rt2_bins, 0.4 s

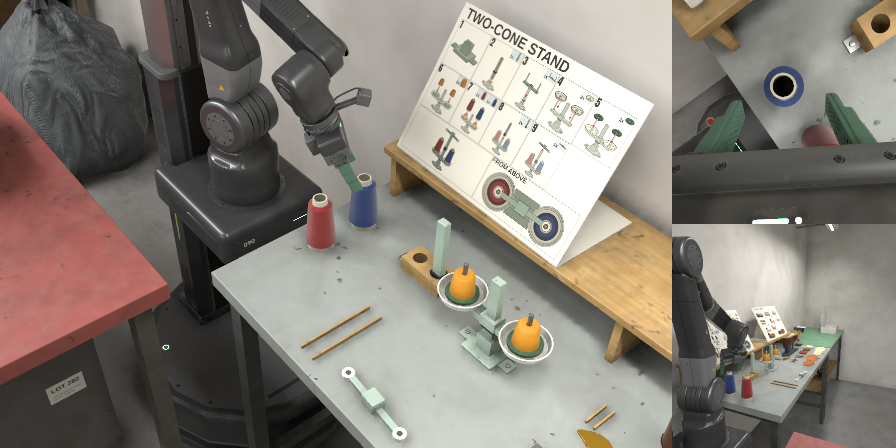R 319 79 934, 20 35 -91, 87 -50 0, 79. Base. Camera 1272 -694 1888, -59 46 -66, 61 79 -1

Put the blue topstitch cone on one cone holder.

0 137 141 93 127 129 129 71 128 128 128
